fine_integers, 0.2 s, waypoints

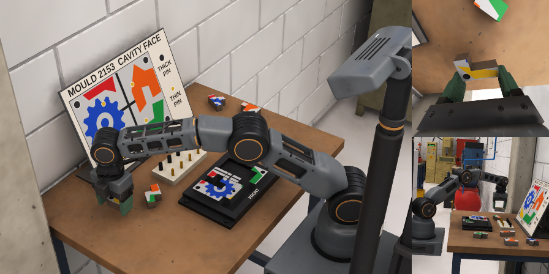R 549 339 68, 0 1 -100, -100 -7 0, 65. Base. Camera -335 1098 1165, 48 -63 -62, -80 -60 -2
54866,33858,6785,-22908,21405,54,6497,0,0,0

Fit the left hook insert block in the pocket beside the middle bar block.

51263,30680,7473,-25238,18605,-2,5423,17,-1,2
